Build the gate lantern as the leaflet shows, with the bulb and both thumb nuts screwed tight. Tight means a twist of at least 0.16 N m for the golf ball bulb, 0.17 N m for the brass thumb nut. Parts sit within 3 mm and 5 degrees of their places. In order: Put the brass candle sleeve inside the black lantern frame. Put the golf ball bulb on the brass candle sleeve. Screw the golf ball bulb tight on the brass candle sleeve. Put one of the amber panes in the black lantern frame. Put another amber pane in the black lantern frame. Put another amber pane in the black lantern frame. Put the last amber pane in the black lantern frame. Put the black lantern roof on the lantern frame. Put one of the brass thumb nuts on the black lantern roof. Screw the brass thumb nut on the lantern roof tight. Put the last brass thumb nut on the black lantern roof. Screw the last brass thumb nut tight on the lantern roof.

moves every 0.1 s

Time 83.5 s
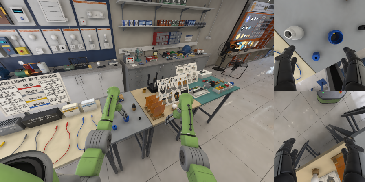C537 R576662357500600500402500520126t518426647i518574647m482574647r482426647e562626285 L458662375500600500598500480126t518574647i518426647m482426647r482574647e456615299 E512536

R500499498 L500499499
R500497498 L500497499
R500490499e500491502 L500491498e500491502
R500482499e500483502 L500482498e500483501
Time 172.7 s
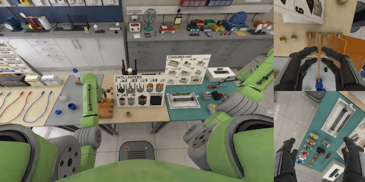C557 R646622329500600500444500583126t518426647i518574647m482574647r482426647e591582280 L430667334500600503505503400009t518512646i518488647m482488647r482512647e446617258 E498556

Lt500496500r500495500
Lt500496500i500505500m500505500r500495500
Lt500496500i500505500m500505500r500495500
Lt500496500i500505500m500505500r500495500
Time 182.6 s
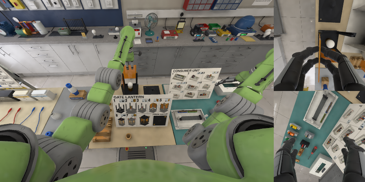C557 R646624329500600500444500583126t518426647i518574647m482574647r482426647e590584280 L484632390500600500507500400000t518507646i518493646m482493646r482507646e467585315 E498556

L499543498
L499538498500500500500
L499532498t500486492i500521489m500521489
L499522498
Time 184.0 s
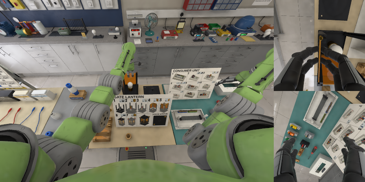C557 R646623329500600500444500583126t518426647i518574647m482574647r482426647e590583280 L484655391500600500507500400000t518508646i518492646m482492646r482508647e467593315 E498556

Lt500502500i500498500m500498500r500502500
Lt500506500i500493500m500493500r500507500
Lt500508500i500491500m500491500r500510500
Lr500508500
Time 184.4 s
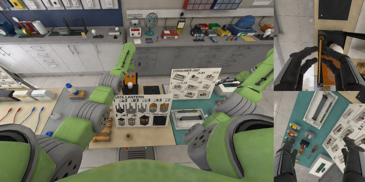C557 R646623329500600500444500583126t518426647i518574647m482574647r482426647e590583280 L484656390500600500507500400008t518512646i518488646m482488646r482512646e467593315 E498556

hold
L499497497r500501500
L499485497
L499473497
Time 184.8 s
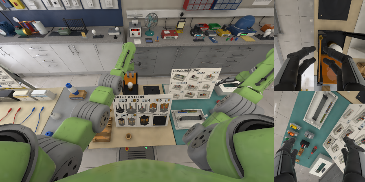C557 R646623329500600500444500583126t518426647i518574647m482574647r482426647e590583280 L484654390500600500507500400020t518518646i518482646m482482646r482518647e467592315 E498556

L496465496500502500500
L492464493500504500500
L482464488500508500500e491497495
L472465482499512500500e487503492
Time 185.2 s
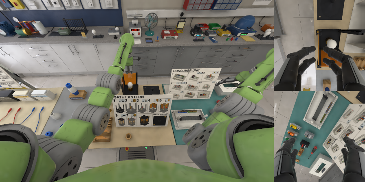C557 R646624329500600500444500583126t518426647i518574647m482574647r482426647e590583280 L481640388500600501501501400020t518518646i518482646m482482646r482518647e465590313 E498556

L466465479499514500500
L466466479499514500500
L471471482499510500500
L479478486499507500500
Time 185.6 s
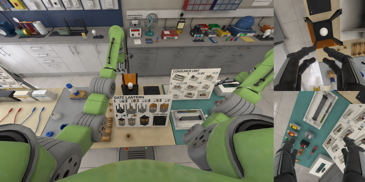C557 R646625329500600500444500583126t518426647i518574647m482574647r482426647e590584280 L469627381500600501483501401020t518518646i518482646m482482646r482518647e459590308 E498556

L488488492
hold
hold
hold
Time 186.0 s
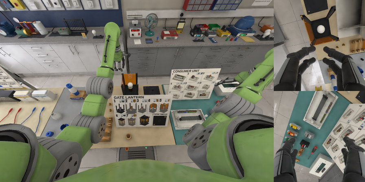C557 R646625329500600500444500583126t518426647i518574647m482574647r482426647e590584280 L466624379500600500480500402020t518518646i518482646m482482646r482518647e458588307 E498556

hold
hold
R498498498 L498498497 B497500500
B488500500
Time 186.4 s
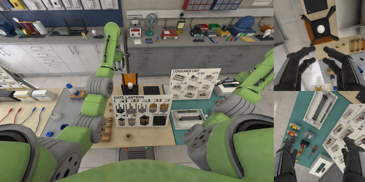C557 R646625329500600500444500583126t518426647i518574647m482574647r482426647e590584279 L466624379500600500480500402020t518518646i518482646m482482646r482518647e458588306 E498556

B474500500
B460499501
B448499501
B440499501
